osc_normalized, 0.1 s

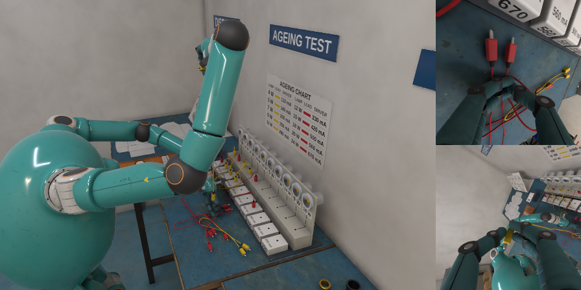R 439 -230 641, 21 88 -42, 35 -47 -81, 5, tips 0 -11 146, 12 9 146, -12 13 147. L 507 -120 13, -2 -51 -86, -4 -86 51, 0, tips 0 5 145, 12 0 145, -12 0 145. Base. Camera 36 -984 824, 44 78 -45, 86 -51 -3

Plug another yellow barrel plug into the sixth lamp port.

[0.000, 0.000, 0.000, 0.000, 0.000, 0.000, 0.97, 0.000, 0.000, 0.000, 0.000, 0.000, 0.000, 0.000, 0.000, 0.000, 0.000, 0.000, 0.000, 0.000, 0.000, 0.000, 0.99, 0.000, 0.000, 0.000, 0.000, 0.000, 0.000, 0.000, 0.000, 0.000, 0.000, 0.000, 0.000]
